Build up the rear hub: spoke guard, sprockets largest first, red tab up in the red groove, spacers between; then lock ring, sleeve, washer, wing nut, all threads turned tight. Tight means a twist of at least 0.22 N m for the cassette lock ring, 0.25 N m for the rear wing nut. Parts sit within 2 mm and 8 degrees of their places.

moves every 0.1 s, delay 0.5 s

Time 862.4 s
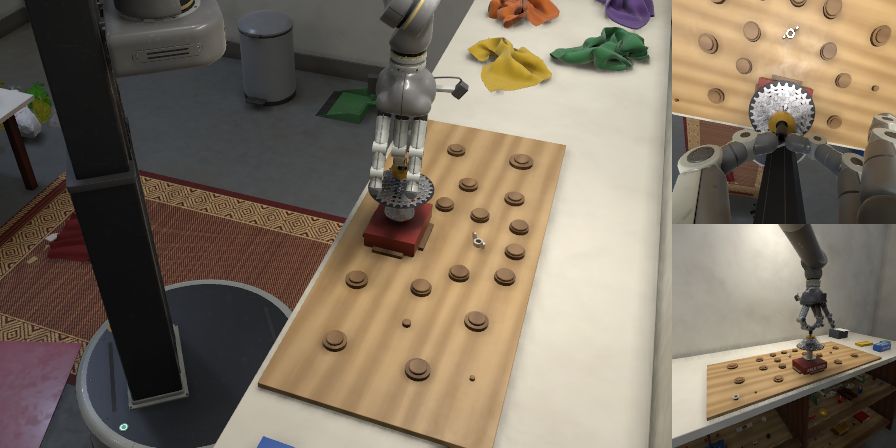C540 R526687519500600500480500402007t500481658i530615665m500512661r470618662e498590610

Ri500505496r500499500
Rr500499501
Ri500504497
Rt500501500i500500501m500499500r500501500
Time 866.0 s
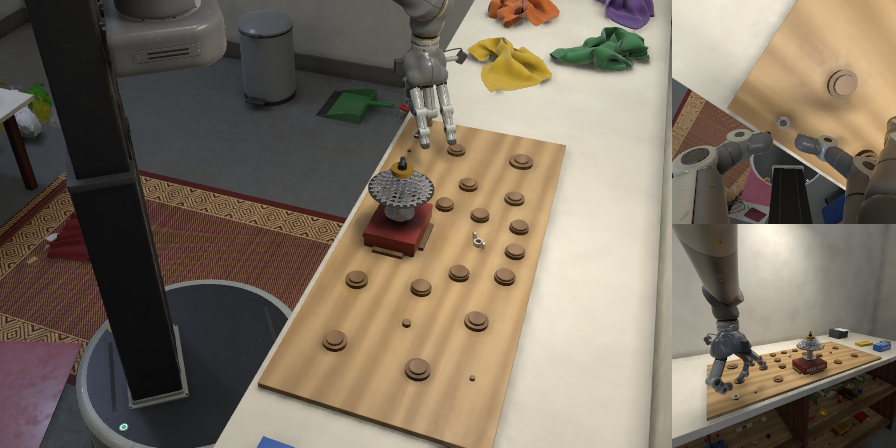C540 R544721606500600500526500403025t500475658i530625657m500523660r470624657e460617644

R500508500
R500514500
R500513499
R501509499501500500500
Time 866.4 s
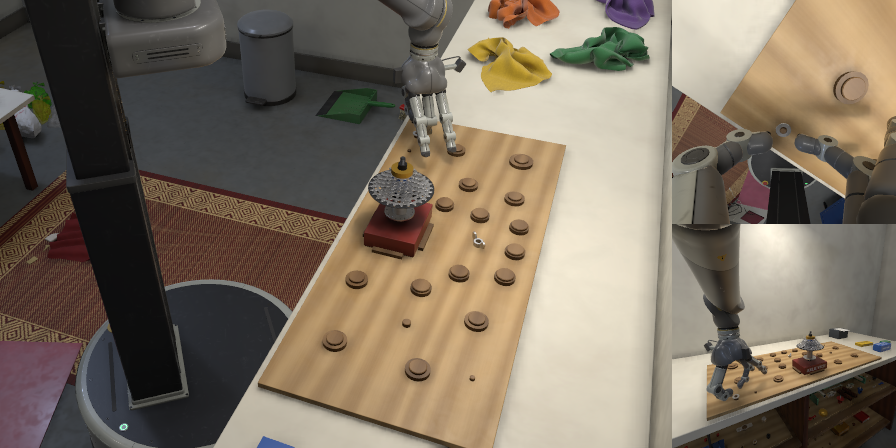C540 R544724606500600500526500404025t500475658i530625657m500523660r470624657e460618644

hold
R500502500500500500500
hold
hold
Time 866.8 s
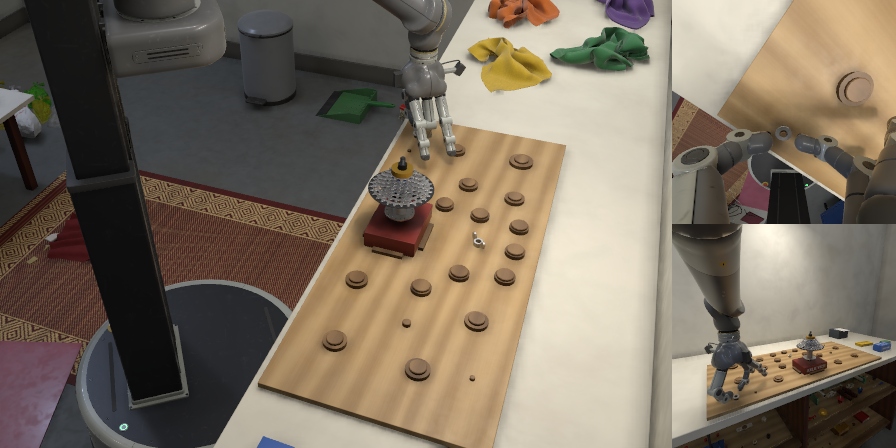C540 R544727606500600500526500404025t500475658i530625657m500523660r470624657e461620643

Rt500504500m500496500
Rt500505500m500495500
Rm500495500
Rt500504500m500495500
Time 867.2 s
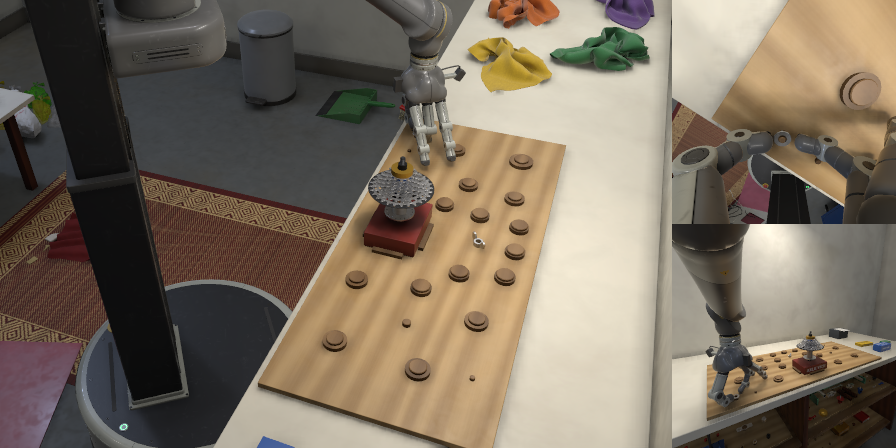C540 R544729605500600500526500404025t500475658i530625657m500523660r470624657e461621643

Rt500503500m500495500
Rt500503500
Rt500500499i500499501m500498499r500500501
Rt500501498i500494505m500496497r500497503
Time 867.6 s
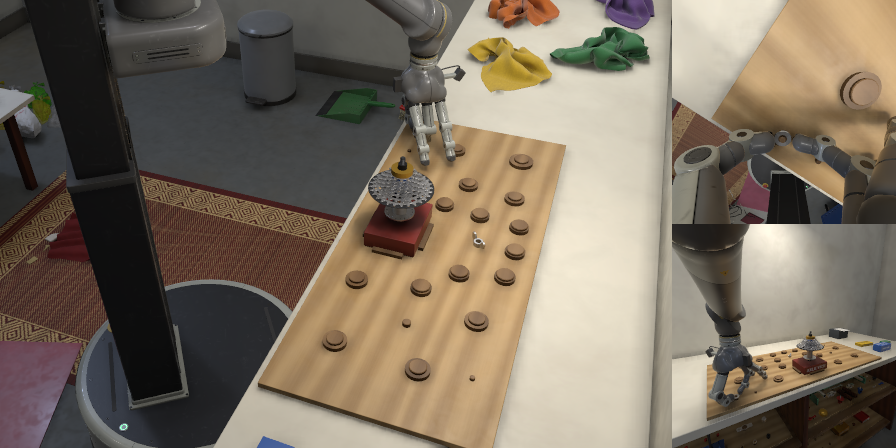C540 R544729605500600500526500404017t500478658i530625657m500519660r470624657e461621643

Ri500493506r500493506
R500501500t500503499i500493506m500495498r500493506
R500500500t500503499i500492506r500492506
R500499500i500492506m500496499r500492506
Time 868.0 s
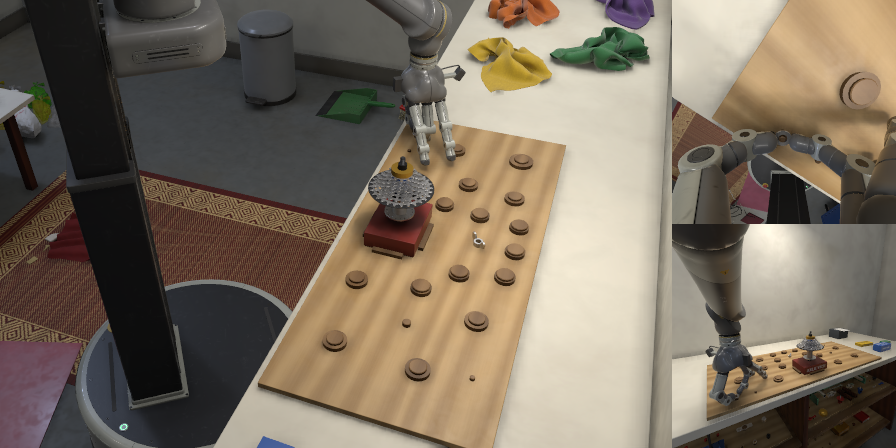C540 R544728605500600500526500404012t500480658i530625657m500516660r470625657e461621643

R500497501i500492506r500492506
R500495501i500492505r500492505
R500492500i500494504r500492505e497496502
R500483498r500493504e496492503
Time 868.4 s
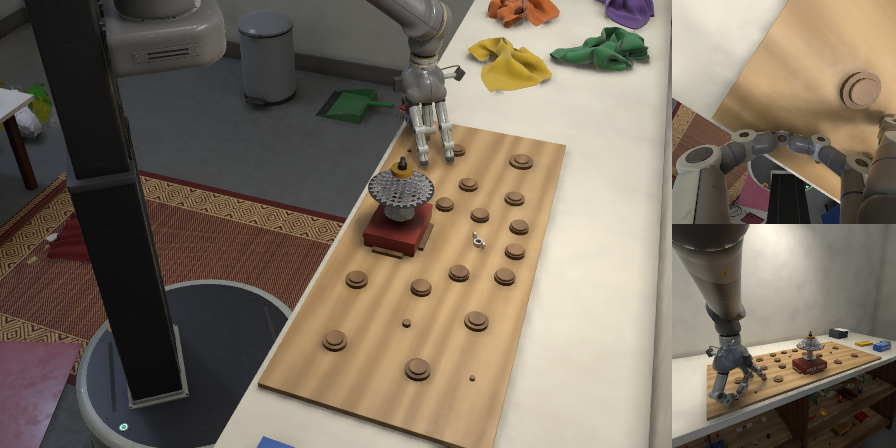C540 R544728605500600500526500404012t500480658i530617664m500515659r470618663e461621643

R500472496i500496502r500492504
R498464491
R497459485
R495461475i500497501e505470500
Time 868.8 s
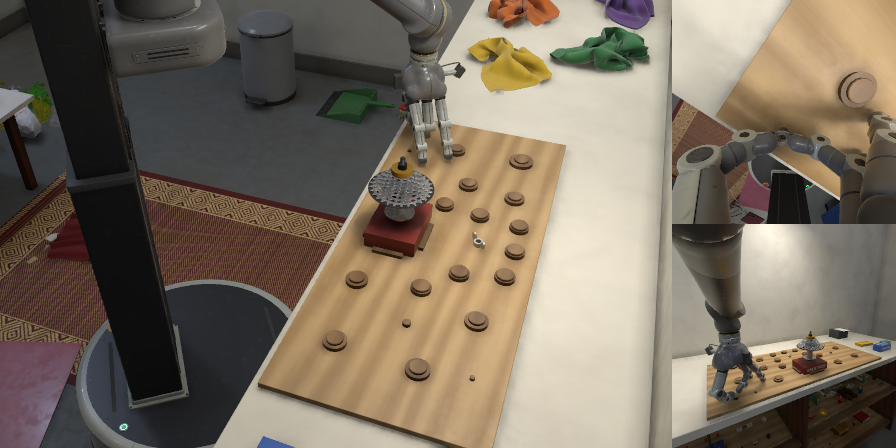C540 R544726605500600500526500404011t500480658i530607670m500515660r470608669e461619643

R494465467e508473496
R493472461e511476494
R492478457e515479491
R492482454e519481488
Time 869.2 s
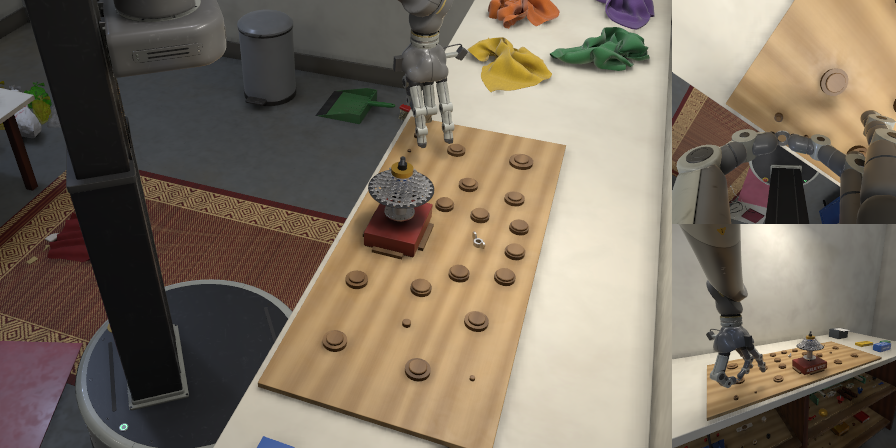C540 R543710601501600500526500404011t500480658i530603672m500515660r470600673e460608644

R492483454e521483486
R491484454
R491484454
R491484454
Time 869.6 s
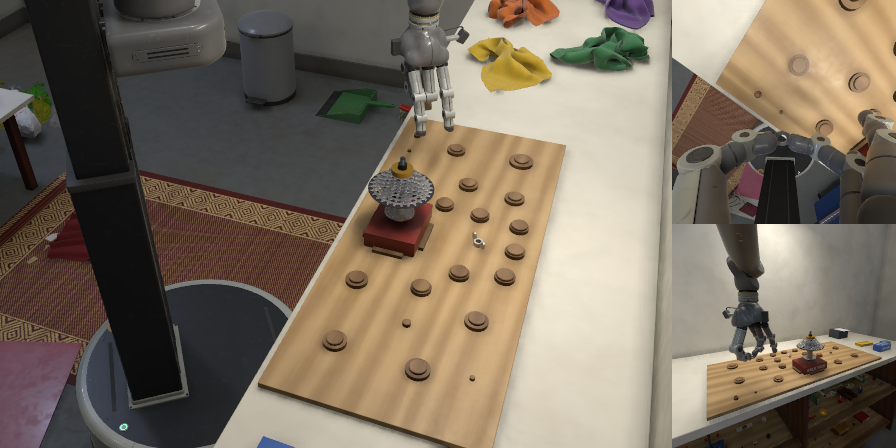C540 R539697585501600500526500404011t500480658i530600673m500515660r470600673e465598642

R491484454
R492483454e522486478
R491483454
R491485454
